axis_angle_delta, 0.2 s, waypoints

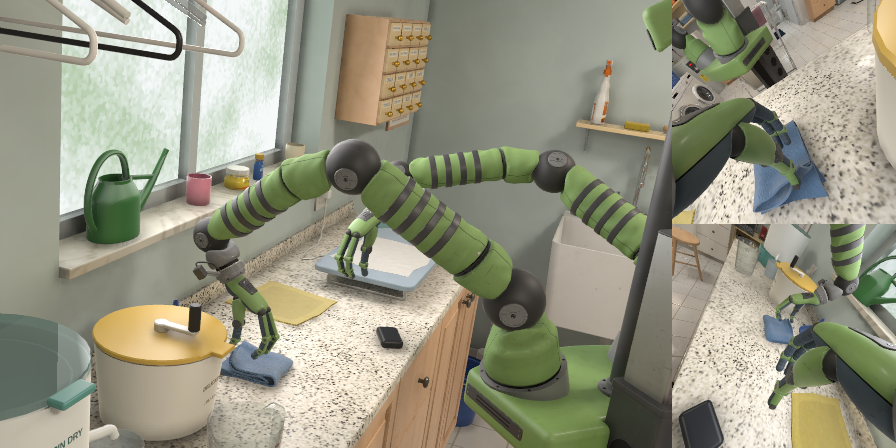R 508 343 176, -1 3 -100, -33 94 3, 36, tips 15 15 147, 23 67 143, 6 67 144. L 389 658 60, 2 3 -100, 67 74 4, 46, tips 15 -10 146, 23 -72 143, 6 -71 144. Camera -1034 1167 792, 86 -42 -28, -41 -91 11

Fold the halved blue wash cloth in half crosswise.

right position: 0.0 0.0 0.0; thumb: 0.0 0.0 0.0; index: 0.0 0.0 0.0; middle: 0.0 0.0 0.0
left position: 0.1 0.2 0.1; rotation: 0.40 -0.92 -0.02 0.6; gripper: 4.7; thumb: 0.0 0.0 0.0; index: 0.0 -0.1 0.0; middle: 0.0 0.0 0.0
